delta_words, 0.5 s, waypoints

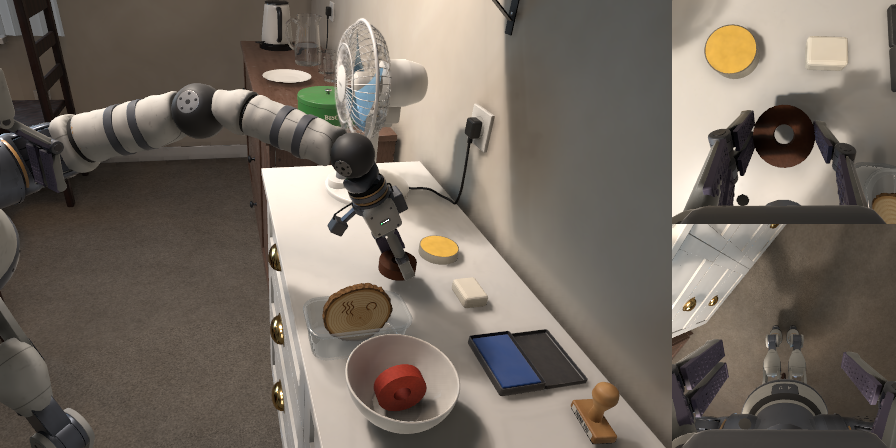R -353 280 461, 0 100 0, -54 0 -84, 120. L 140 510 731, 43 90 12, 26 1 -97, 66. Camera 1371, 3 52 85, 100 -5 0

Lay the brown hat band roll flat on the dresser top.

R right 0 tipaway 0 L left 71 down 2 away 47 cw 21 close 9
